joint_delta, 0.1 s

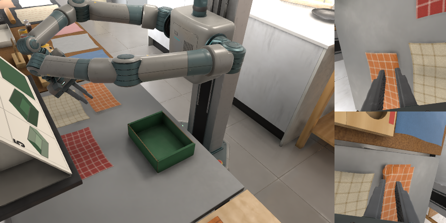R joints 99 31 -109 71 124 -107 -51, 588 -257 847, -57 1 -82, -82 0 57, 22. L joints 94 -6 -102 45 129 -106 -37, 588 -79 846, -58 0 -82, 82 0 -58, 22. Torso joints 549. Base. Camera 826 875 1549, -45 -63 -64, -83 55 4

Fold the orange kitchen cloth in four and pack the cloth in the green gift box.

R503499501498496502499500 L503502499507500505512500 B500500500
